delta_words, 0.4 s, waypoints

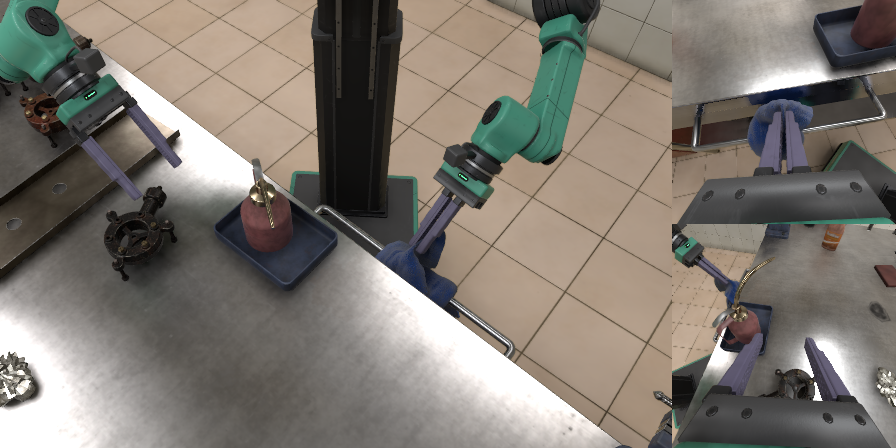R -256 621 529, 59 67 -45, -61 0 -79, 62. L 130 792 529, -54 69 -48, -67 0 74, 4. Camera 1665, -1 81 58, 100 1 0

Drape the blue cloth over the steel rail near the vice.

R away 1 L right 45 down 12 away 49 tipaway 0 close 3
